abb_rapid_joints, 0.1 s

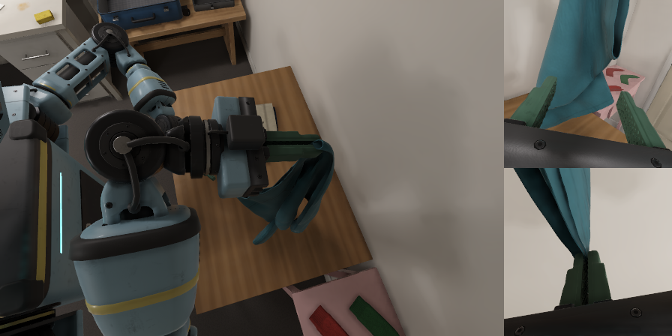R joints 125 17 -73 89 41 -94 -113, 570 -84 1486, 96 -14 -25, 14 99 0, 3. L joints 90 57 -104 128 130 24 -55, 442 67 1124, 58 -81 -2, -81 -58 0, 69. Torso joints 511. Base. Camera 460 -191 1763, 10 33 -94, 96 -28 0
T_ROB_R: MoveAbsJ [125.5,17.5,-73.5,88.6,40.9,-94.4,-112.7], vmax, fine, tool0;
T_ROB_R: g_MoveTo 3.5;
T_ROB_L: MoveAbsJ [89.6,56.6,-104.4,128.0,129.6,23.6,-55.5], vmax, fine, tool0;
T_ROB_L: g_MoveTo 69.5;
Set_torso [511.0];
Set_base [0.0,0.0,0.0];

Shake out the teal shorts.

T_ROB_R: MoveAbsJ [125.3,14.3,-76.2,86.5,38.0,-99.5,-108.4], vmax, fine, tool0;
T_ROB_R: g_MoveTo 5.1;
T_ROB_L: MoveAbsJ [92.8,53.9,-109.8,130.5,135.8,32.8,-61.0], vmax, fine, tool0;
